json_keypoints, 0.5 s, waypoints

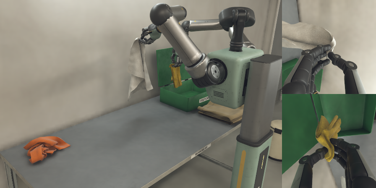R 652 -284 321, 24 0 -97, -95 18 -24, 7, tips 0 -10 143, 23 10 145, 0 15 147, -23 9 145. L 590 131 561, 87 -1 -49, 49 4 87, 2, tips 0 6 143, 23 -4 144, 0 -14 147, -23 -3 144. Base. Camera -591 1358 814, 66 -68 -34, -71 -70 2
{"right": {"points": [623.2, -284.0, 437.0, 665.1, -286.2, 323.8, 639.4, -281.3, 317.4], "thumb": [0.0, -9.7, 142.7], "index": [23.0, 10.3, 145.1], "middle": [0.0, 14.9, 146.8], "ring": [-23.0, 8.6, 144.6]}, "left": {"points": [485.0, 132.4, 619.6, 594.9, 131.9, 570.2, 584.2, 130.9, 551.1], "thumb": [0.0, 5.9, 142.9], "index": [23.0, -3.6, 144.0], "middle": [0.0, -13.7, 147.0], "ring": [-23.0, -2.7, 143.9]}, "base": [0.0, 0.0, 0.000]}

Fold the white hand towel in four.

{"right": {"points": [633.2, -290.7, 405.2, 669.9, -291.6, 290.6, 650.5, -289.9, 286.1], "thumb": [0.0, -0.9, 138.8], "index": [23.0, 6.9, 143.5], "middle": [0.0, 6.3, 144.1], "ring": [-23.0, 5.5, 144.2]}, "left": {"points": [484.8, 133.1, 619.7, 594.2, 132.5, 569.5, 584.4, 131.6, 552.1], "thumb": [0.0, -4.1, 137.8], "index": [23.0, -1.5, 143.1], "middle": [0.0, -2.6, 143.1], "ring": [-23.0, -2.4, 143.9]}, "base": [0.2, -0.5, 0.000]}
